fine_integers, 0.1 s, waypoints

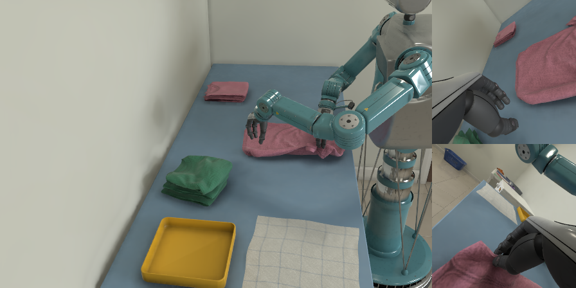R 322 137 80, 6 22 -97, 27 94 23, 0, tips 15 36 124, 21 49 125, 4 48 126. L 564 199 131, 0 0 -100, -59 81 0, 30, tips 15 -25 125, 21 -69 125, 4 -70 125. Base. Camera 429 1620 966, 17 -84 -52, -98 -18 -4
32203,13709,7961,4353,30639,3524,0,1535,3599,12446,2118,4895,12518,440,4764,12563,56431,19906,13062,9773,-29809,14,2988,1521,-2468,12456,2105,-6946,12519,406,-6967,12502,0,0,0

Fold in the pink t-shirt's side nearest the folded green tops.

32457,12896,8456,4326,30442,4431,0,1914,7139,10679,1842,2600,11283,513,3552,11854,56445,19932,12999,9967,-29752,14,2968,1534,-2432,12463,2102,-6953,12517,431,-6879,12458,62,0,0
